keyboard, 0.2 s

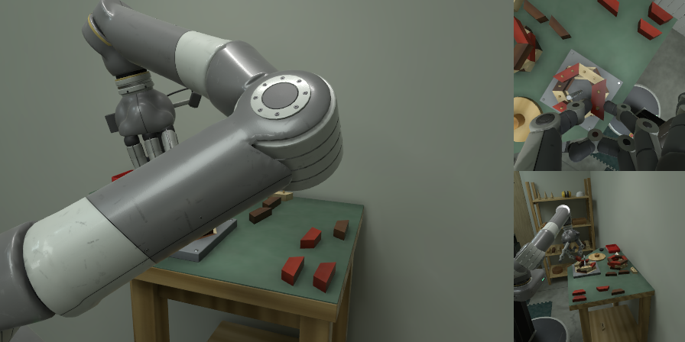R -158 209 695, 26 96 6, 18 2 -98, 18, tips 0 -25 176, 30 126 155, 0 17 176, -30 -25 119. Camera 336, 0 25 97, 100 -1 0

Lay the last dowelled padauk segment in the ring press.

> d1 f25 s8 q1 x15
